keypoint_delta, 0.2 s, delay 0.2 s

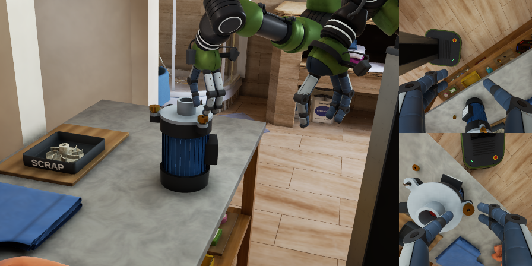R 22 349 1020, 1 100 0, 50 0 -87, 45, tips 0 -31 146, 12 30 146, -12 31 147. L 247 304 839, 0 100 0, -85 0 -53, 63, tips 0 41 145, 12 -39 146, -12 -40 146. Base. Camera 588, 1 38 92, 100 -4 0

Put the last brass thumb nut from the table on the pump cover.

R502459599497500495500501508t500500500i500500500m500500500 L500500500497500498504500502t500500500i500500500m500500500 B500500500
